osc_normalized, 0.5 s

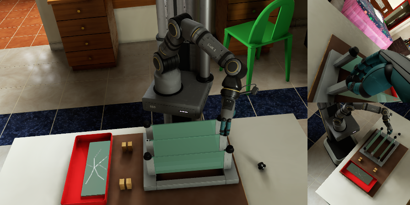R 455 351 134, 8 -5 -100, 99 -6 8, 13, tips 12 26 104, 20 50 105, 5 53 105. Base. Camera 1309 467 937, -72 -32 -61, -34 94 -9

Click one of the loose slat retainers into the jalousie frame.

[0.003, 0.001, -0.040, 0.000, 0.000, 0.000, 1.00, 0.000, 0.000, 0.000, 0.000, 0.000, 0.000, 0.000, 0.000, 0.000, 0.000, 0.000, 0.000]
